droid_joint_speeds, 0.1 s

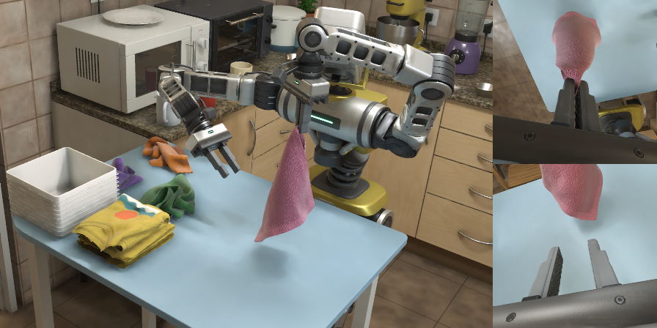R joints 90 65 -83 120 -55 50 -41, 385 -92 159, 6 81 -58, 100 -8 1, 32. L joints 145 23 -112 79 -42 104 26, 396 112 348, 0 0 -100, -43 -90 0, 4. Torso joints 394. Base. Camera 1507 774 906, -72 -52 -46, -61 79 6

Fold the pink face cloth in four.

[-0.05, 0.14, -0.23, 0.26, 0.20, -0.64, -0.29, 0.71, 0.08, -0.10, -0.13, -0.04, 0.08, -0.03, 0.53, 1.00, 0.003, 0.000, 0.000, 0.00]
